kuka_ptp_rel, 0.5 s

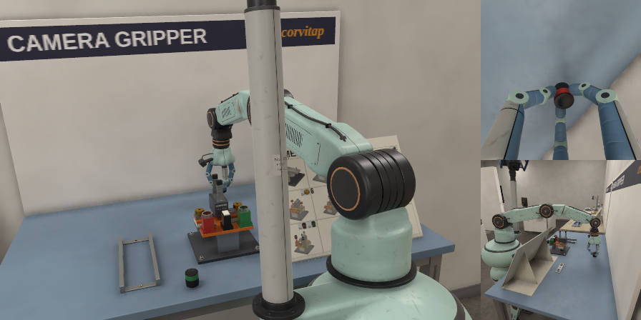R joints -9 65 38 -2 66 10, 704 114 56, 9 1 -100, 100 0 9, 25, tips 0 -16 145, 20 11 145, -20 11 146. Torso joints 301. Base. Camera -625 420 574, 92 -26 -30, -29 -96 -4

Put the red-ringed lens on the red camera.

PTP_REL {A1 0.00, A2 -0.38, A3 0.08, A4 0.00, A5 0.29, A6 0.00}
GRIP(9.9)
SET_thumb({thumb_x 0.0, thumb_y 4.2, thumb_z -1.8})
SET_index({index_x -5.4, index_y -3.6, index_z -3.7})
SET_middle({middle_x 6.4, middle_y -3.2, middle_z -3.9})
